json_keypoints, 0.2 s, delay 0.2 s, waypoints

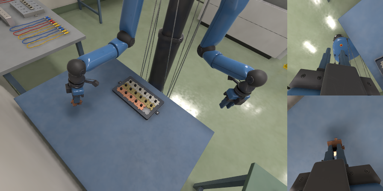R 474 -426 104, 15 -19 -97, -80 -61 0, 13. L 327 364 169, 0 0 -100, 24 -97 0, 28. Base. Camera 834 -70 791, -58 -2 -81, -20 97 12
{"right": {"points": [456.2, -402.2, 220.4, 486.7, -415.6, 104.0, 460.8, -435.4, 104.1]}, "left": {"points": [327.4, 363.5, 289.1, 332.9, 340.6, 169.1, 321.6, 386.9, 169.2]}, "base": [0.0, 0.0, 0.000]}

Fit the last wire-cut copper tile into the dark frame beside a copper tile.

{"right": {"points": [445.1, -299.2, 220.3, 463.1, -324.6, 104.0, 444.0, -330.6, 104.1]}, "left": {"points": [327.8, 363.2, 289.5, 333.4, 340.2, 169.4, 322.1, 386.5, 169.5]}, "base": [0.0, -0.2, 0.001]}
